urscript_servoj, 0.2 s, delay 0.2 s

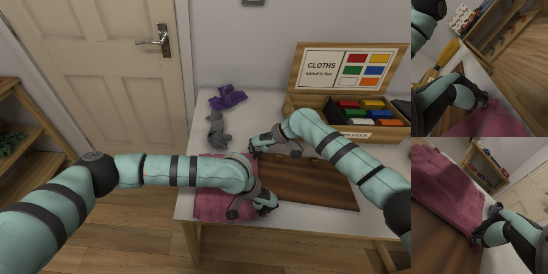R joints 59 36 -43 66 107 -76 -31, 585 -127 22, 0 0 -100, 23 97 0, 0, tips 12 34 105, 18 42 105, 2 40 104. L joints 71 20 -75 93 81 -57 12, 390 -125 17, 0 0 -100, -4 100 0, 0, tips 11 -33 105, 18 -40 105, 4 -41 106. Torso joints 221. Base. Head 5 38. Camera 159 7 564, 68 7 -73, 9 -100 -1
servoj([1.0237, 0.6246, -0.7435, 1.1559, 1.8702, -1.3332, -0.5336]) # right
rq_move(255) # right
set_thumb([0.012, 0.034, 0.105]) # right
set_index([0.018, 0.042, 0.105]) # right
set_middle([0.002, 0.040, 0.104]) # right
servoj([1.2370, 0.3569, -1.3155, 1.6161, 1.4110, -0.9976, 0.2054]) # left
rq_move(255) # left
set_thumb([0.011, -0.033, 0.105]) # left
set_index([0.018, -0.040, 0.105]) # left
set_middle([0.004, -0.041, 0.106]) # left
set_torso([0.221])
set_base([0.000, 0.000, 0.0000])
set_head([0.0876, 0.6641])

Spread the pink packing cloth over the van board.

servoj([1.0907, 0.6384, -0.8218, 1.2067, 1.7965, -1.3927, -0.3833]) # right
set_thumb([0.016, 0.063, 0.090]) # right
set_index([0.015, 0.021, 0.095]) # right
set_middle([0.004, 0.033, 0.101]) # right
servoj([1.1643, 0.4114, -1.2580, 1.6724, 1.3835, -0.8792, 0.1153]) # left
set_thumb([0.016, -0.064, 0.090]) # left
set_index([0.015, -0.022, 0.095]) # left
set_middle([0.004, -0.030, 0.100]) # left
set_base([0.000, 0.000, -0.0001])
